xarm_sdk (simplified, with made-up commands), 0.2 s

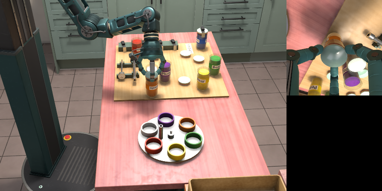R 511 -50 117, 0 0 -100, -26 97 0, 49, tips 0 -33 152, 28 16 152, -28 16 152. Base. Camera 757 -1255 962, -18 77 -61, 98 22 -2
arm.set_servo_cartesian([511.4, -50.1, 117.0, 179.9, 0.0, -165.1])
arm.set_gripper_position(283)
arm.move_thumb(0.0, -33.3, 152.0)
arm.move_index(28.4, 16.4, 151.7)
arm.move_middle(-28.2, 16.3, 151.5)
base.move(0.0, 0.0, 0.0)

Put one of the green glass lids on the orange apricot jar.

arm.set_servo_cartesian([511.5, -50.0, 113.9, 179.9, 0.1, -165.1])
arm.set_gripper_position(198)
arm.move_thumb(0.0, -20.7, 148.0)
arm.move_index(12.1, 6.8, 145.8)
arm.move_middle(-13.5, 8.1, 146.0)
base.move(-0.1, 0.0, 0.0)
